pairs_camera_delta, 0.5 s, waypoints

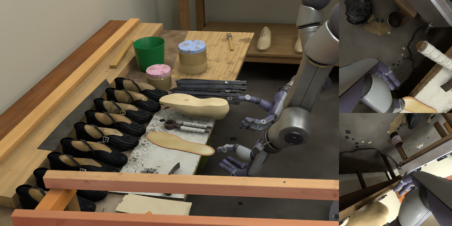R 236 -5 1421, -99 -9 -15, 0 85 -53, 82, tips 17 2 137, 27 100 138, 6 101 138, -16 102 134. L 152 126 1253, -78 -9 62, -23 -88 -42, 30, tips 16 -28 137, 25 -75 138, 6 -75 138, -14 -75 134. Camera 780, -9 -85 -52

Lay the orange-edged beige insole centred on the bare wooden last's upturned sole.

R: position x=-14 y=+0 z=+2 rotation rx=-0.5 ry=+0.1 rz=-0.1 thumb thumb_x=+0 thumb_y=+0 thumb_z=+0 index index_x=+0 index_y=+0 index_z=+0 middle middle_x=+0 middle_y=+0 middle_z=+0 ring ring_x=+0 ring_y=+0 ring_z=+0 | L: position x=-6 y=-3 z=+5 rotation rx=-0.1 ry=+0.1 rz=+0.1 grip=-4 thumb thumb_x=+0 thumb_y=-4 thumb_z=+0 index index_x=+0 index_y=+2 index_z=+0 middle middle_x=+0 middle_y=+2 middle_z=+0 ring ring_x=+0 ring_y=+2 ring_z=+0
